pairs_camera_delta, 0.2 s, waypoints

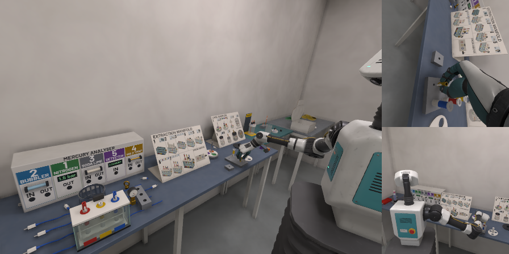R 377 234 1306, -14 78 62, -97 0 -22, 6, tips 14 37 125, 23 58 125, 6 58 126, -10 42 56, -22 42 51. Base. Camera 685, 7 -94 -33

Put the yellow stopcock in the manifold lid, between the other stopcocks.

position x=-3 y=-5 z=-4 grip=-6 thumb thumb_x=+1 thumb_y=+11 thumb_z=-4 index index_x=-1 index_y=-5 index_z=-2 middle middle_x=-1 middle_y=-6 middle_z=-3 ring ring_x=-1 ring_y=+0 ring_z=+0 little little_x=+1 little_y=-1 little_z=+0 | base forward=+0 left=+0 turn_left=+0.0
